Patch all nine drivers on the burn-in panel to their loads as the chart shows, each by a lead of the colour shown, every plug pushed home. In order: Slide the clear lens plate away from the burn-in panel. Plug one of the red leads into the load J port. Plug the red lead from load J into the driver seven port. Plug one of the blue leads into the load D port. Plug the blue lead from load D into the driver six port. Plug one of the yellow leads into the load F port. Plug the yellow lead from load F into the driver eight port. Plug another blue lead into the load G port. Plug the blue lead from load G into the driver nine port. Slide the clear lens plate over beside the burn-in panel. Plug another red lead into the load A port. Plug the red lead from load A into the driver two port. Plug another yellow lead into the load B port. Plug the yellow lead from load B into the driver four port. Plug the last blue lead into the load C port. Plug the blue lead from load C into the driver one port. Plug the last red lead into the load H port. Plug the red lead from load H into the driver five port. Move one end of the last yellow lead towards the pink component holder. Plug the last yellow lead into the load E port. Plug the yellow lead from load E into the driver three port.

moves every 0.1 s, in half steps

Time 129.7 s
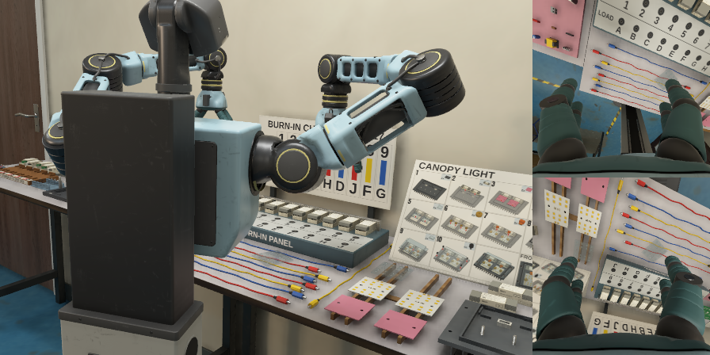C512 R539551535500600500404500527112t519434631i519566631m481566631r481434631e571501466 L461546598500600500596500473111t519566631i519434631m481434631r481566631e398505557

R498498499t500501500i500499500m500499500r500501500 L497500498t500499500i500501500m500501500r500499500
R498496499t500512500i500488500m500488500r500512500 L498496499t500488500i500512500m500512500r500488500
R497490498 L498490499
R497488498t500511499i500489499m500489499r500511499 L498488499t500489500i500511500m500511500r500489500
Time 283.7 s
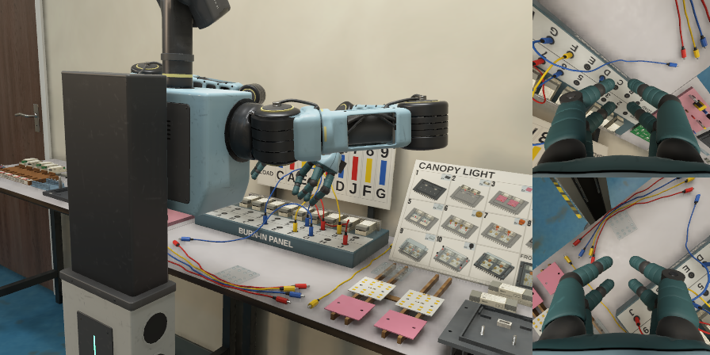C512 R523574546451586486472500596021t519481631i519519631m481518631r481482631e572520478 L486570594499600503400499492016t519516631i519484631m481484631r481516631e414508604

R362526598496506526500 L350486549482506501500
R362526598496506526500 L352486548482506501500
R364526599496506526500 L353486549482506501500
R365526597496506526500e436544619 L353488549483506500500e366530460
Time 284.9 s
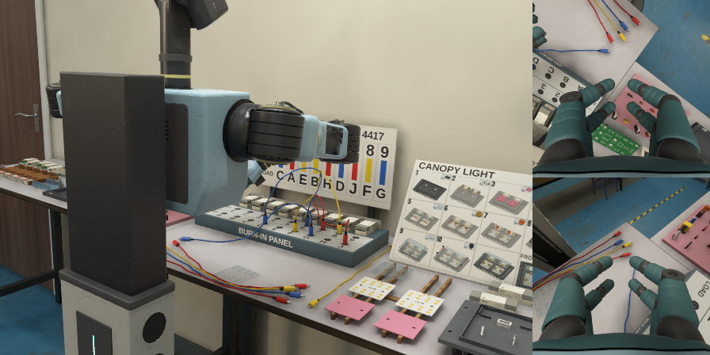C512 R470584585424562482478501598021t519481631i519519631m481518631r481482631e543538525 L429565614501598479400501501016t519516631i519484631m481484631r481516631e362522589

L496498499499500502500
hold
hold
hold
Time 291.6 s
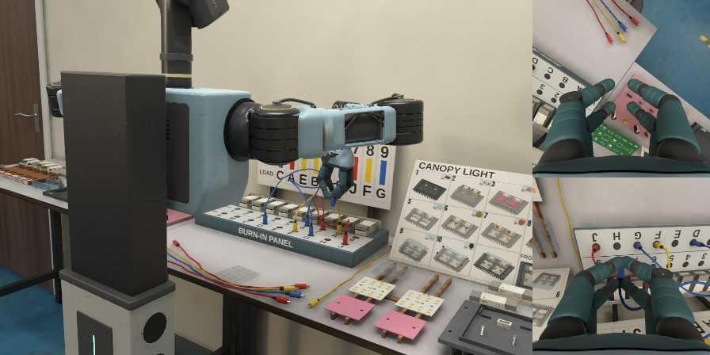C512 R551579574493600507418491557000t519497630i519507631m481506631r481490632e567521497 L429565614500598479400500501016t519516631i519484631m481484631r481516631e362522588

R611514489528464458500
R586534498521474468500
R554546504
R531546508507492490500
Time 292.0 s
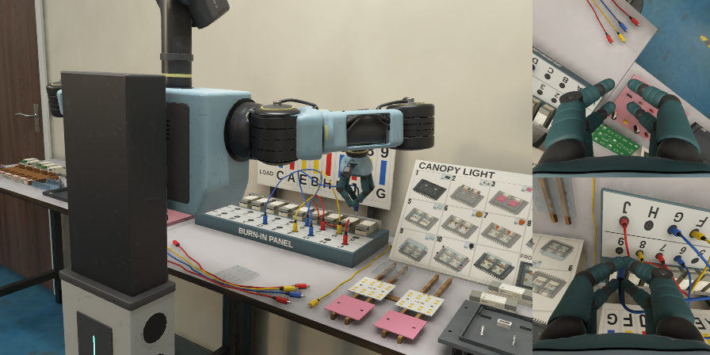C512 R564584574508598517410499544000t519497630i519507631m481506631r481490632e570522489 L429565614500598479400500501016t519516631i519484631m481484631r481516631e362522589

R513532507
R505518504
hold
hold
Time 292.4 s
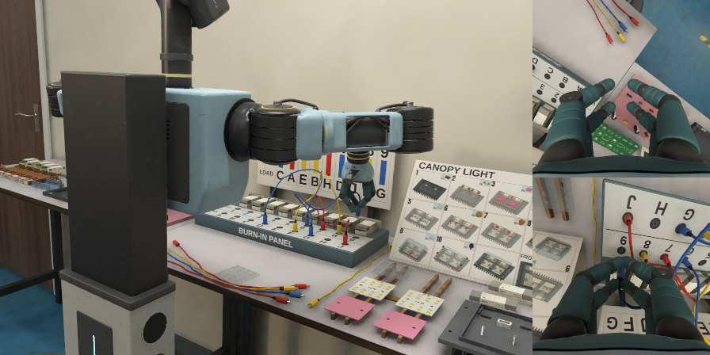C512 R565587575509598519410500543000t519497630i519507631m481506630r481490632e570524489 L429565614500598479400500501016t519516631i519484631m481484631r481516631e362522589

R500500497
hold
hold
hold
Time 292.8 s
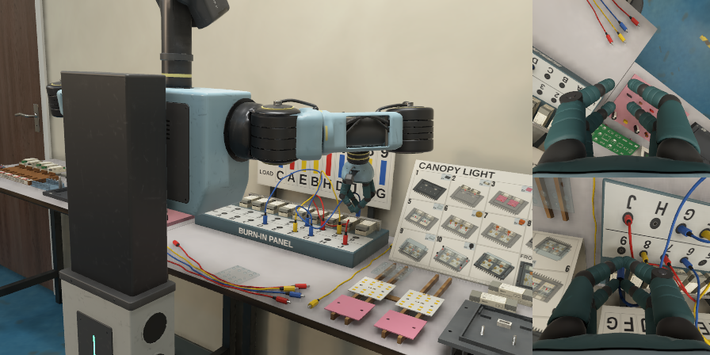C512 R565587575509598519410500543000t519497630i519507631m481506630r481490632e570524489 L429565614500598479400500501016t519516631i519484631m481484631r481516631e362522589

hold
hold
hold
hold
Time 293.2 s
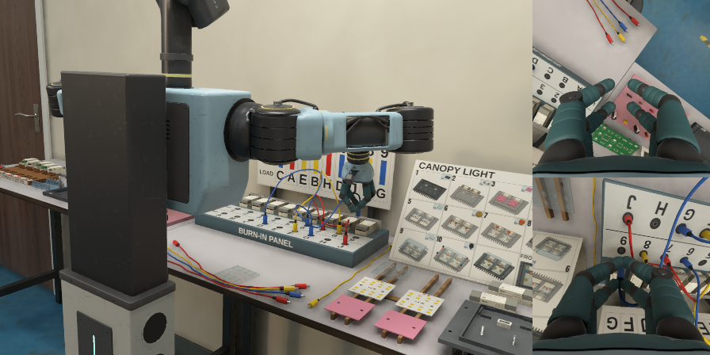C512 R565587575509598519410500543000t519497630i519507631m481506630r481490632e570524489 L429565614500598479400500501016t519516631i519484631m481484631r481516631e362522589

hold
hold
hold
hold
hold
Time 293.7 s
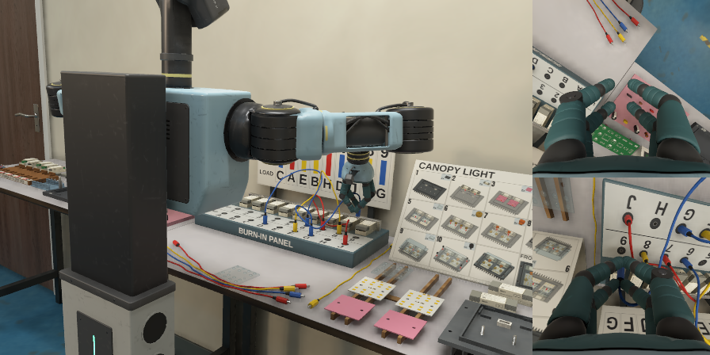C512 R565587575509598519410500543000t519497630i519507631m481506630r481490632e570524489 L429565614500598479400500501016t519516631i519484631m481484631r481516631e362522589

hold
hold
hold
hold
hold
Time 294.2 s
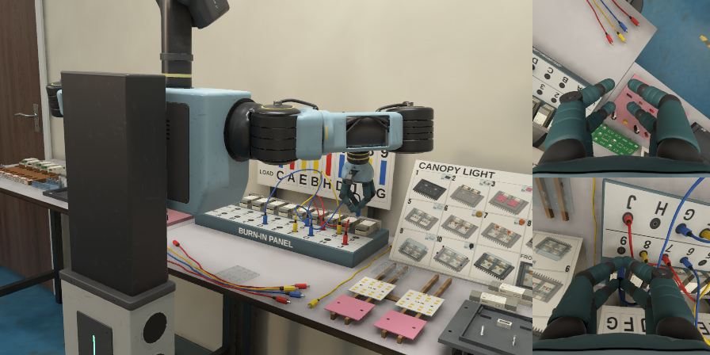C512 R565587575509598519410500543000t519497630i519507631m481506630r481490632e570524489 L429565614500598479400500501016t519516631i519484631m481484631r481516631e362522589

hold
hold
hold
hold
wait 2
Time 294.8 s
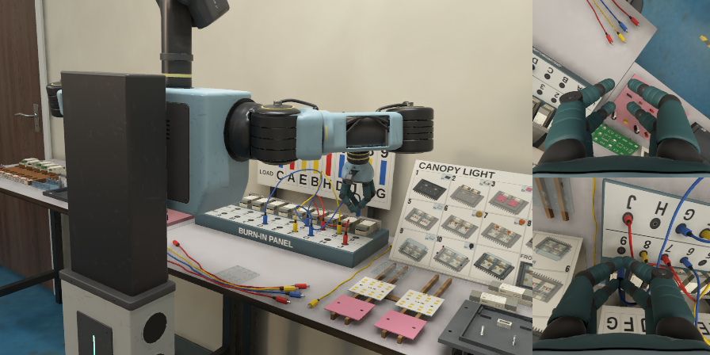C512 R565587575509598519410500543000t519497630i519507631m481506630r481490632e570524489 L429565614500598479400500501016t519516631i519484631m481484631r481516631e362522589

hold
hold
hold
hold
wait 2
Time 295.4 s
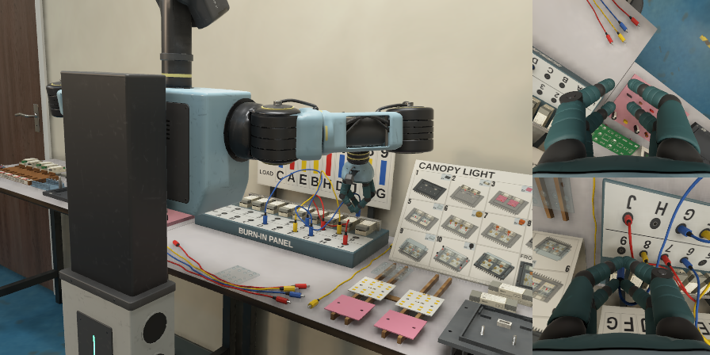C512 R565587575509598519410500543000t519497630i519507631m481506630r481490632e570524489 L429565614500598479400500501016t519516631i519484631m481484631r481516631e362522589

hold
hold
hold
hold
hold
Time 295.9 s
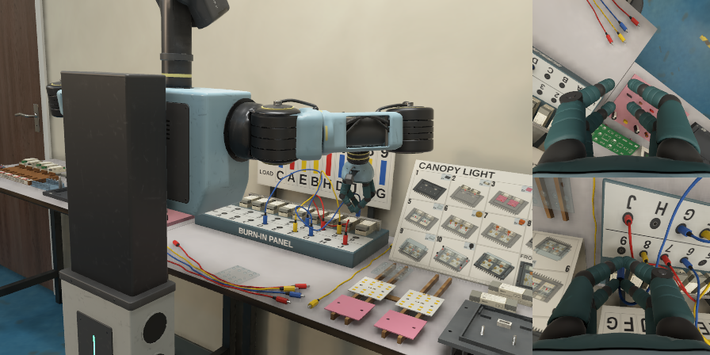C512 R565587575509598519410500543000t519497630i519507631m481506630r481490632e570524489 L429565614500598479400500501016t519516631i519484631m481484631r481516631e362522589

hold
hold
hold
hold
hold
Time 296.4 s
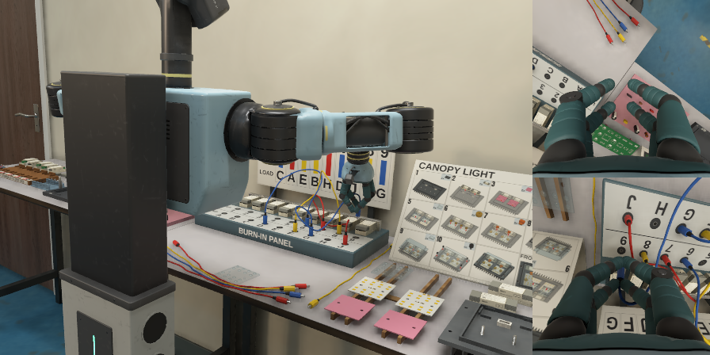C512 R565587575509598519410500543000t519497630i519507631m481506630r481490632e570524489 L429565614500598479400500501016t519516631i519484631m481484631r481516631e362522589

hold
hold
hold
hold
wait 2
